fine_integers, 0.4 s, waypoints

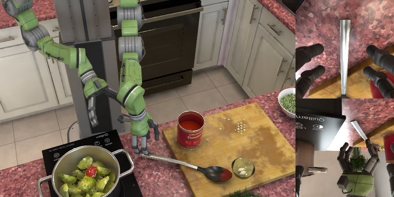R 486 51 142, 73 38 -57, -46 89 0, 126, tips 18 -74 146, 18 74 147, -18 74 147, -18 -74 147. L 617 171 85, 14 20 -97, -83 55 0, 60, tips 18 38 147, 18 -38 146, -18 -38 147, -18 38 147. Camera 1391 18 1152, -68 13 -72, 20 98 -1
48568,5063,14164,-5141,21238,2764,12610,1845,-7420,14638,1842,7422,14696,-1842,7406,14701,-1842,-7404,14684,61713,17086,8549,-13775,25719,1671,5993,1813,3807,14683,1842,-3786,14638,-1842,-3828,14663,-1842,3761,14674

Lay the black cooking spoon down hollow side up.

48612,5043,14193,-5137,21237,2766,12610,1845,-7435,14631,1842,7413,14703,-1842,7397,14707,-1842,-7396,14691,61090,16157,12858,-13735,25668,1707,6032,1814,3825,14684,1842,-3883,14706,-1842,-3825,14729,-1842,3750,14685
